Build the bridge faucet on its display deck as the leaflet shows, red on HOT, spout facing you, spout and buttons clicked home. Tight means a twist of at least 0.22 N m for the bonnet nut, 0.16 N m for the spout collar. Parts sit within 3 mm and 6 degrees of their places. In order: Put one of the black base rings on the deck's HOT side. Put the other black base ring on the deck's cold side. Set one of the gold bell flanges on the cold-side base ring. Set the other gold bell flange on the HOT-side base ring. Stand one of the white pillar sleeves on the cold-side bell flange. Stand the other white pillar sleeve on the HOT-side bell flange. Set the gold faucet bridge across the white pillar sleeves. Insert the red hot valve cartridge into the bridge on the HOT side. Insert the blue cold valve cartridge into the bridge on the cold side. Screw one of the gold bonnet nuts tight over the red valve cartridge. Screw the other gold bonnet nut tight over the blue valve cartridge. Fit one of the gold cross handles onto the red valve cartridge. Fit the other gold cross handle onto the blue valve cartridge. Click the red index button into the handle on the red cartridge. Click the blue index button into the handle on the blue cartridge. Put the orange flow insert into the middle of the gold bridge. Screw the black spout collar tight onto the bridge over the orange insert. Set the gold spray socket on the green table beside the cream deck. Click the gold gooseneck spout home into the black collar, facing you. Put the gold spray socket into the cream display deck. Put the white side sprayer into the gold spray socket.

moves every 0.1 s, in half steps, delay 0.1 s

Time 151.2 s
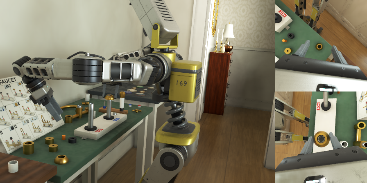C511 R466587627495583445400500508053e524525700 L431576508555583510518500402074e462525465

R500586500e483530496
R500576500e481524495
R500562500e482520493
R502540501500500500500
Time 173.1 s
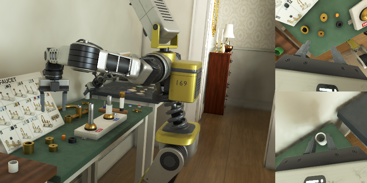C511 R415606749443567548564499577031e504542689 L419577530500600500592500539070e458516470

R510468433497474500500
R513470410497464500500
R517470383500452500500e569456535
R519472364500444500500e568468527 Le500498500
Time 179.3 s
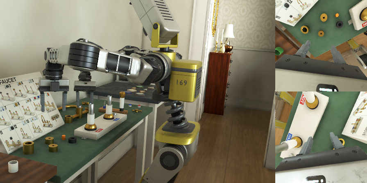C511 R432595625508595470405498469058e488526677 L419577530500600500592500539070e458516470

R449508618546488514500
R453508606541490513500
R466512570528494510500
R483516537515496504500
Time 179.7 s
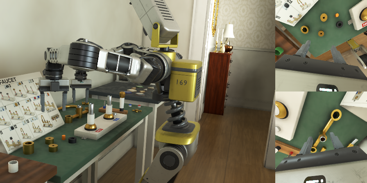C511 R423597646501600497408499462058e487523674 L419577530499600500592501539070e458515470

R494512513507498501500
hold
R500500500
hold
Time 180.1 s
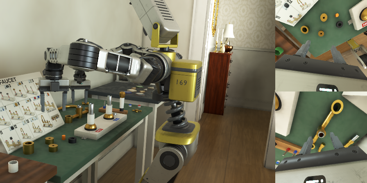C511 R422599648500600500408500461058e486523674 L419577530499600500592501539070e458515470

R500502500
R500512500
R500526500
R500544500
R500556500
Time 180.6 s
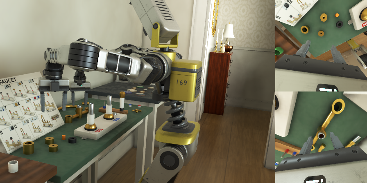C511 R422604648500600500408500461058e486526673 L419577530499600500592501539070e458515470

R500548500
R500530500499500502500
R500514500
hold
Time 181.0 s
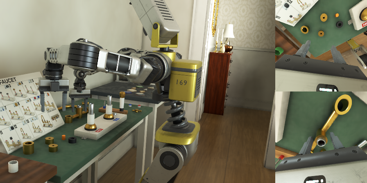C511 R422611648500600500408500461058e485531673 L419577530499600500592501539070e458515470

hold
hold
R500500500500500500460
R500500500500500500460
R500500500500500500460
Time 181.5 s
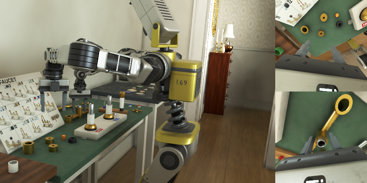C511 R422611648500600500408500461034e485531673 L419577530499600500592501539070e458515470

R500500500500500500490
R500490500500500500490
R501474498500500500490
R508446486
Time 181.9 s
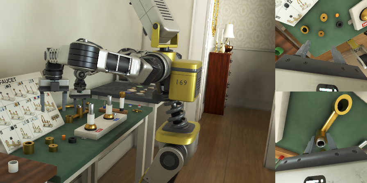C511 R422610648500600500408500461035e485530673 L419577530500600500592500539070e458515470

R527422463
R548410444500498500500e517436514
R559412430e519432508
R566416425500498500500
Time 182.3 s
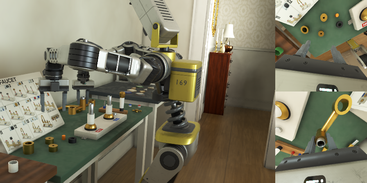C511 R431593637500600500408500460035e489517676 L419577530500600500592500539070e458516470

R567418423500498500500
R566416422500498500500
R567416420
R566420422498496499500
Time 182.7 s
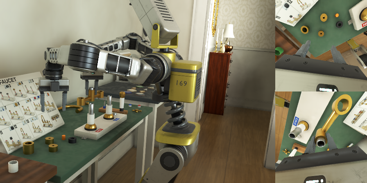C511 R445575621499600500409499459035e492506674 L419577530500600500592500539070e458516470

R563424425e506448474
R550448440
R530484463
R514508483
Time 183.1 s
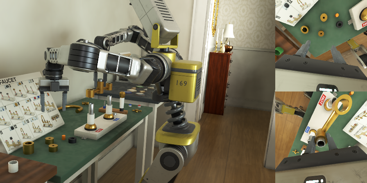C511 R456565608500600500409500458035e492498670 L419577530499600500592501539070e458516470

hold
hold
hold
hold
R502512494
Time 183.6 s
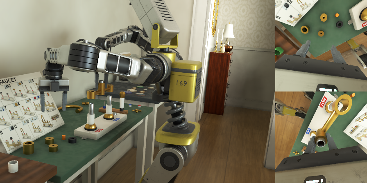C511 R456567608500600499409500458035e492499669 L419577530500600500592500539070e458516470

R503524490
R503528490
R503524493
R503524497
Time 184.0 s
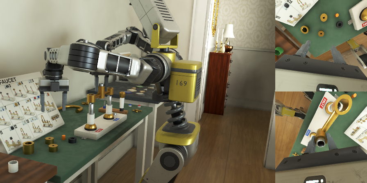C511 R457572606500600499409500458035e489501668 L419577530500600500592500539070e458516470

R501530498
R500542500
R500550500
R500538500
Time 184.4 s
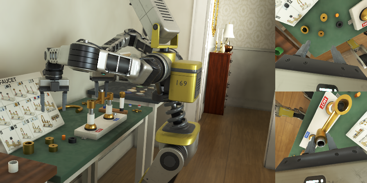C511 R457581606500600500409500458035e487506668 L419577530499600500592501539070e458516470

R500522500e495504496
hold
hold
R500498500
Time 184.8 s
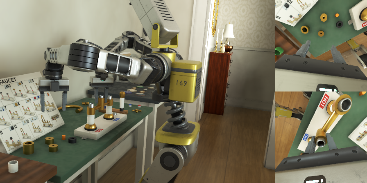C511 R457585606500600499409500458035e486506667 L419577530499600500592501539070e458516470

hold
R500502500500500500517
hold
R500500500
hold
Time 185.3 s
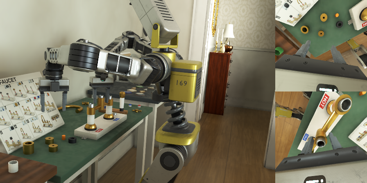C511 R457585606500600499409500458052e486507667 L419577530499600500592501539070e458516470

R501496498
R500484500
R500466503500498500500
R501434511502496501500
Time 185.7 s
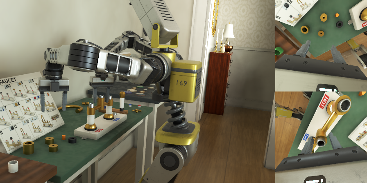C511 R457583606500600499409500457052e487505668 L419577530500600500592500539070e458516470

R503416528500494500500
R504440565500490500500
R507482600500488500500
R508520614501488498500e564524574
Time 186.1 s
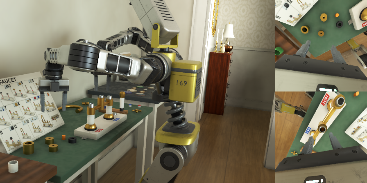C511 R458569616499600499412499452052e498502678 L419577530499600500592500539070e458516470

R508542614501490498500e564530567
R508550614500490500500e563536559
R508552614500490500500
R508552614503490500500
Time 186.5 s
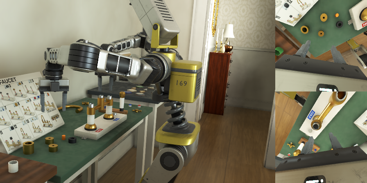C511 R459578641500600499416499445052e512510692 L419577530500600500592500539070e458516470

R508552614503492500500
R508550614500492500500
R508550614500490500500e551530523
R508548609502490501500e543524517
